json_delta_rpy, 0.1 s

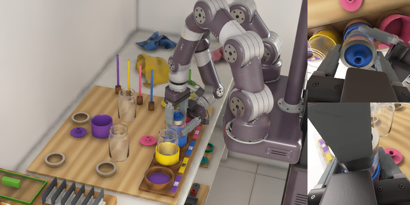R 335 -26 106, 46 82 -33, 87 -49 0, 75. L 337 -25 158, 0 0 -100, -39 -92 0, 72. Base. Camera -24 1515 1211, 24 -81 -53, -96 -29 2

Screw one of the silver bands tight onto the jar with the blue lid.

{"right": {"grip": 0.68}, "left": {"grip": 0.64}}
